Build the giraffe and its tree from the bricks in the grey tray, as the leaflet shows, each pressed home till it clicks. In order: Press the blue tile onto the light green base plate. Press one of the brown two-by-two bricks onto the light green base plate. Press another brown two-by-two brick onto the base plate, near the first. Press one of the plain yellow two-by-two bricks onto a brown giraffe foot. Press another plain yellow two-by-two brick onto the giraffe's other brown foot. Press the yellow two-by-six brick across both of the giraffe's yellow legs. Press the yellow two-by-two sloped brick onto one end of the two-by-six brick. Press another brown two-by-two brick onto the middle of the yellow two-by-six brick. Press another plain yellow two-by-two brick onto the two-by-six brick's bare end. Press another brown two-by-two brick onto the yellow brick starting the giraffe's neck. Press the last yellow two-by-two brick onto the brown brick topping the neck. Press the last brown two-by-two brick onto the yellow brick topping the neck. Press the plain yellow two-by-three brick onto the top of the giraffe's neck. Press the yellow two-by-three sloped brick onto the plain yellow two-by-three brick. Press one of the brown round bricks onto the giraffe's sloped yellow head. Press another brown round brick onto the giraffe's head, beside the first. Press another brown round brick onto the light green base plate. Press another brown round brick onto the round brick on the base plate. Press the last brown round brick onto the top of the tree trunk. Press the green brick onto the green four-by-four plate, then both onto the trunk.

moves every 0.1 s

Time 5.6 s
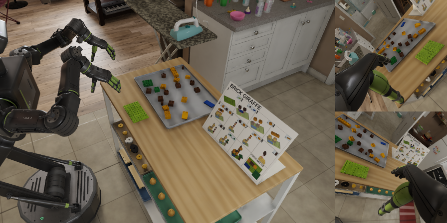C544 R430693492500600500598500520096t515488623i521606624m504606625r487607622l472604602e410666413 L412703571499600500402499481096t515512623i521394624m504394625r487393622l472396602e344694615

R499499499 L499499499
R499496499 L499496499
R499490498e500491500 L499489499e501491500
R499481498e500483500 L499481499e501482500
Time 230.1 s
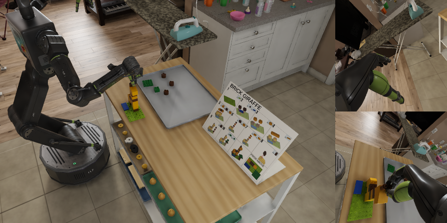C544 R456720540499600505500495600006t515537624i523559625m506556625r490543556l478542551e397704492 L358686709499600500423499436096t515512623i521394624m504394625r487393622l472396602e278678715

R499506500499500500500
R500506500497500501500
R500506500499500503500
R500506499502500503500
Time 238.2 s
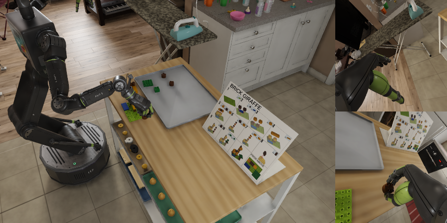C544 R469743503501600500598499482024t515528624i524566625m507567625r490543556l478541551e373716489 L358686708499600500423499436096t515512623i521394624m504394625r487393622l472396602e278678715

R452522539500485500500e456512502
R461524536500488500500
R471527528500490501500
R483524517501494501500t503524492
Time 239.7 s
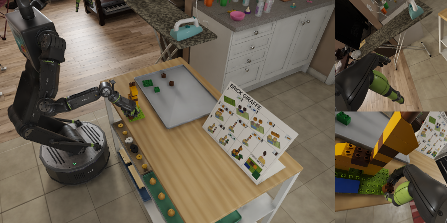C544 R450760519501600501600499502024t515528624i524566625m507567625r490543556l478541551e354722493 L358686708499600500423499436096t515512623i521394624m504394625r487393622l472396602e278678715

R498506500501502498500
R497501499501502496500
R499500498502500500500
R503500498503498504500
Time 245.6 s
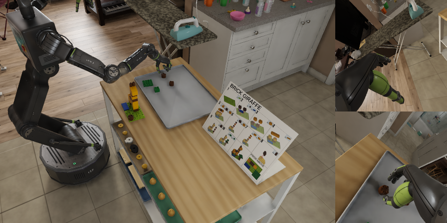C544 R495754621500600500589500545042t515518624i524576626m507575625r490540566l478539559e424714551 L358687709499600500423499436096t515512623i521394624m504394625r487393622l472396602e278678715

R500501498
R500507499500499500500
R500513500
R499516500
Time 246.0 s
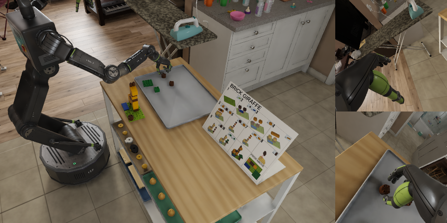C544 R495758621500600500589500545042t515518624i524576626m507575625r490540566l478539559e424715552 L358687709499600500423499436096t515512623i521394624m504394625r487393622l472396602e278678715

R499514500t500508500i500491500m500492500
R499510499t500511500i500488500m500488500
R499506499t500511500i500488500m500488500
Rt500505500m500495500
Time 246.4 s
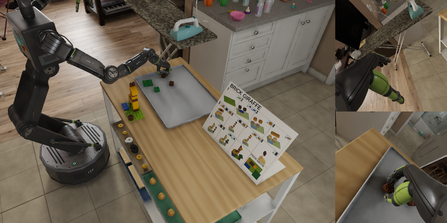C544 R495762621500600500589500546026t515525625i524566626m507567626r490540566l478539559e423716552 L358687709499600500423499436096t515512623i521394624m504394625r487393622l472396602e278678715

Rt501505499i499497499m499498499
Rt501516495i499493497m499494496r500500497l501501498
R499497499t502525492i498489496m499489495
R499482499t503525492i498488496r500500497l501501497
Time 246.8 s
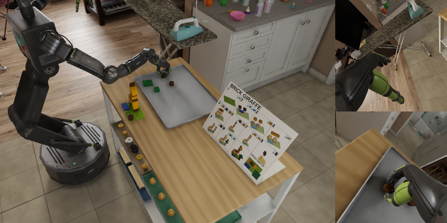C544 R495763621500600500589500546025t515526624i524565625m506566625r490540565l479539558e423716552 L358687709499600500423499436096t515512623i521394624m504394625r487393622l472396602e278678715

R500464499t503525492i498486496m500487496r500500497
R499448499r500500497l500500498e512482496
R499440494r500500497l500500498
R500441480500498501500i498487496r500500497l500500498
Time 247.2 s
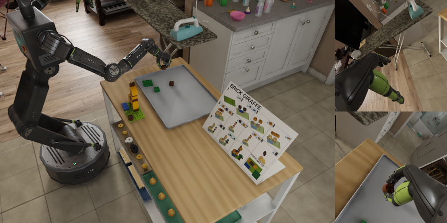C544 R495742620501600500589499546024t515526624i524565625m506566625r490540561l479540555e427710550 L358687709499600500423499436096t515512623i521394624m504394625r487393622l472396602e278678715

R501452463500495501500
R501473446500492500500r500501497l500501498
R501493434500490500500
R501503430501487501500
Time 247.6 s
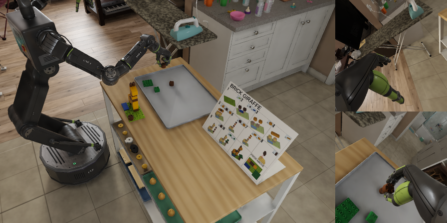C544 R495730603501600499585500553024t515526624i524564625m506566625r490540558l479541553e426704531 L358687709499600500423499436096t515512623i521394624m504394625r487393622l472396602e278678715

R500506430501486501500r499501499l500501498
R498507431500485501500
R495508433500483500500
R490509434500482500500r500502499
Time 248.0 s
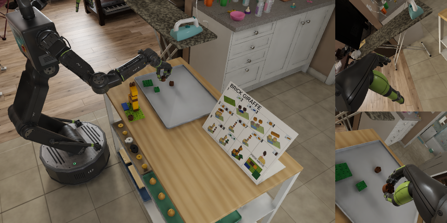C544 R495734569500600500568499573024t515526624i524564625m506566625r490542557l478542551e418697508 L358687708499600500423499436096t515512623i521394624m504394625r487393622l472396602e278678715

R485509436500482501500e479484467
R481509443500483501500e479495476
R478511449500483501500e480505483
R472513450500483501500
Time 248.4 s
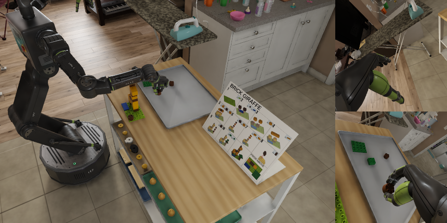C544 R488738543501600501547499588024t515526624i524564625m506566625r490543556l478542551e408693496 L358686708499600500423499436096t515512623i521394624m504394625r487393622l472396602e278678715

R464515448500481501500
R457516449499481501500
R452518452499481501500
R447517458499482502500
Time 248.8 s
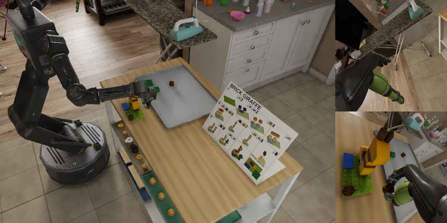C544 R471745521502600501521499598024t515526624i524564625m506566625r490543556l478542551e395702490 L358686708499600500423499436096t515512623i521394624m504394625r487393622l472396602e278678715

R443515465500484502500
R452512489500488502500e467511491
R466509517499491502500
R481509523499494502500
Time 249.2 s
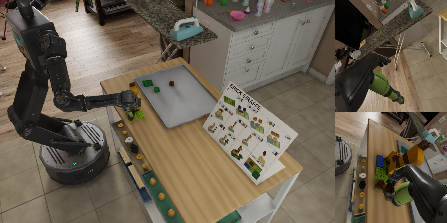C544 R452750516501600501501499600024t515526624i524564625m506566625r490543556l478542551e382707486 L358686708499600500423499436096t515512623i521394624m504394625r487393622l472396602e278678715

R492513512
R498510504
R499504501
R499500500
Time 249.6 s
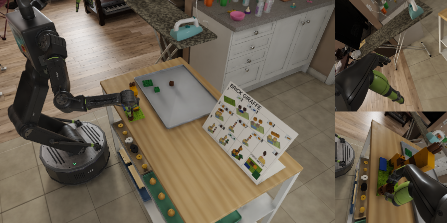C544 R450754519499600501499499600024t515526624i524564625m506566625r490543556l478542551e381709487 L358687708499600500423499436096t515512623i521394624m504394625r487393622l472396602e278678715

hold
hold
hold
R499503500500501499500
R498506500
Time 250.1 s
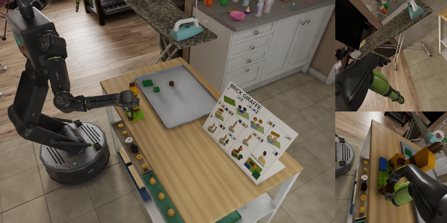C544 R450754519499600501500499600024t515526624i524564625m506566625r490543556l478542551e381709487 L358686708499600500423499436096t515512623i521394624m504394625r487393622l472396602e278678715

R498506500501501500500
R499503500
R500501500501501501500
R501500500501501502500
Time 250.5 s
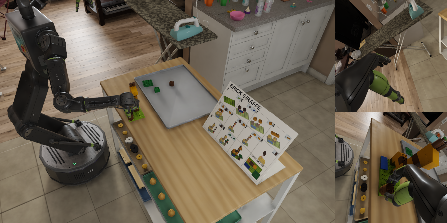C544 R450757519499600502502498600024t515526624i525564625m506566625r490543556l478542551e380710488 L358686708499600500423499436096t515512623i521394624m504394625r487393622l472396602e278678715

R501499501498499502500
R499500503495498500500
R497500501497500496500
R495500499501502494500
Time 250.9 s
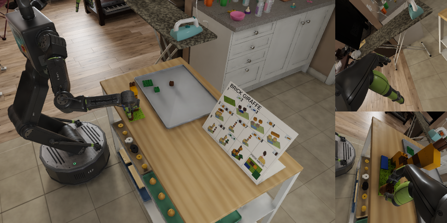C544 R450757519499600499500501600024t515526624i525564625m506566625r490543556l478542551e380710487 L358686708499600500423499436096t515512623i521394624m504394625r487393622l472396602e278678715

R497500496505500497500
R501500496507498502500
R504500500502500506500
R504500503497502506500
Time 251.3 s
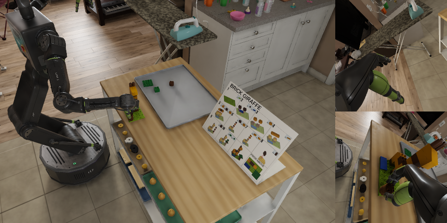C544 R450757518499600505501495600024t515526624i525564625m506566625r490543556l478542551e381710488 L358686708499600500423499436096t515512623i521394624m504394625r487393622l472396602e278678715

R500501503497501501500
R497501501498499497500
R496503500499499497500
R498505499
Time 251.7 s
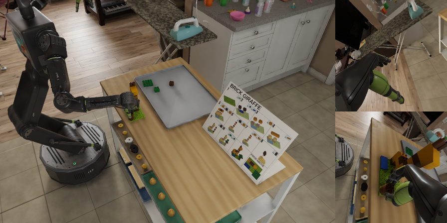C544 R450757519500600501501499600024t515526624i524564625m506566625r490543556l478542551e381710488 L358687709499600500423499436096t515512623i521394624m504394625r487393622l472396602e278678715

R498507499
R498510499
hold
hold
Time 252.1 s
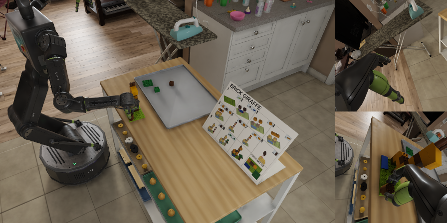C544 R450758519501600501501499600023t515526624i524564625m506565625r490543556l478542551e380710488 L358687709499600500423500436096t515512623i521394624m504394625r487393622l472396602e278678715

R499505499t503519494i498490497m500491497
R499502499t501507499i499497499m500497499
R499501499t500499500i500501500m500501500
R499499499t500497500i500503500m500503500
Rt500495500i500505500m500505500
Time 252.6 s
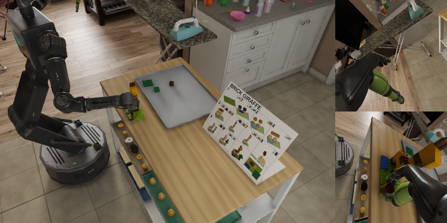C544 R450758519500600501501499600028t515524624i525566626m506568625r490543556l478542551e380710488 L358687709499600500423499436096t515512623i521394624m504394625r487393622l472396602e278678715

R499497500t500494500i500508500m500507500r500498504l500498504
R499490500499503499500t500497500i499506500m500505500r500499503l500499503
R499483499499506499500r500498507l501498506
R501481493499506500500r500500504
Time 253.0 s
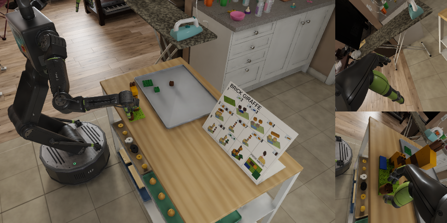C544 R450754518500600500505500600039t515520624i524574626m507574625r490541560l478540554e379710487 L358686708499600500423499436096t515512623i521394624m504394625r487393622l472396602e278678715

R505481485500505500500t500498500i500502500m500502500r500500504l500500503
R511486474500505500500r500500502l500500502e508488496
R518492466500504500500t500499500i500501500m500501500r500500502
R533493470500505500500
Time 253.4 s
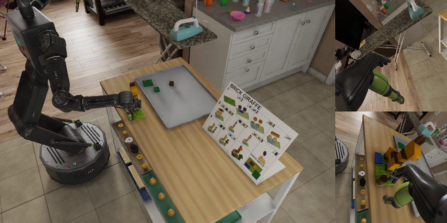C544 R454749510500600500512500599042t515518624i524575626m507576625r490541564l478539558e382705486 L358686708499600500423499436096t515512623i521394624m504394625r487393622l472396602e278678715

R546493483501507500500r500499501l501500501
R550495507500510500500r500499501
R549496529499513499500
R543493543499514499500r500500501e527489513
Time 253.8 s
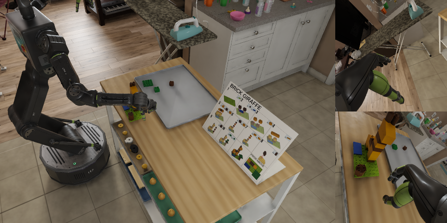C544 R476747509499600501527499596042t515518624i524575626m507576625r490540566l479539559e400699491 L358686708499600500423499436096t515512623i521394624m504394625r487393622l472396602e278678715

R537488550499513499500e522487511
R531486555499511499500
R526487558500510498500
R522487560500509498500
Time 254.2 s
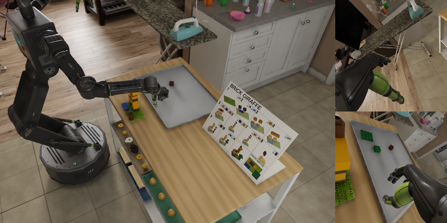C544 R491742532499600500544500590042t515518624i524575626m507576625r490540566l479539559e410694497 L358687709499600500423499436096t515512623i521394624m504394625r487393622l472396602e278678715

R519488562500507499500
R517488563501505499500
R516487564501504499500
R514487564
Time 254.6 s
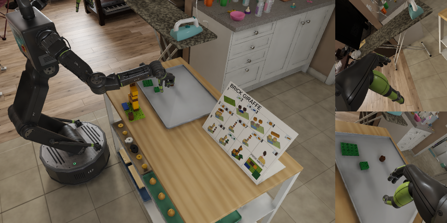C544 R499738558499600500551501586042t515518624i524575626m507576625r490540566l479539559e419697510 L358687708499600500423499436096t515512623i521394624m504394625r487393622l472396602e278678715

R513488563500501499500
R513489563500501499500
R513494561
R511512555
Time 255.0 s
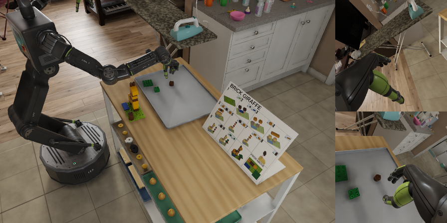C544 R505734582499600500552501585042t515518624i524575626m507576625r490540566l479539559e429699532 L358687709499600500423499436096t515512623i521394624m504394625r487393622l472396602e278678715

R508530545
R504539527
R501538511
R500529501
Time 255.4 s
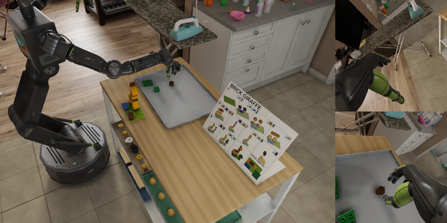C544 R508747599499600499553501585042t515518624i524575626m507576625r490540566l479539559e430703545 L358687709499600500423499436096t515512623i521394624m504394625r487393622l472396602e278678715

R499518499
R499508499
hold
hold
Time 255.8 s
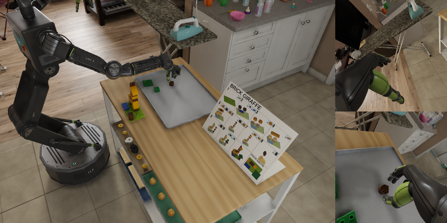C544 R508754599500600500553500585042t515518624i524575626m507576625r490540566l479539559e429704547 L358686709499600500423499436096t515512623i521394624m504394625r487393622l472396602e278678715

hold
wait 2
R498498499
hold
hold
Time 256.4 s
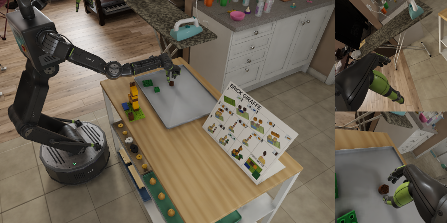C544 R508754599500600500553500585042t515518624i524575626m507576625r490540566l479539559e429704546 L358687709499600500423499436096t515512623i521394624m504394625r487393622l472396602e278678715

hold
R499495501500508500500
R499491501500518499500
R498493500500526499500
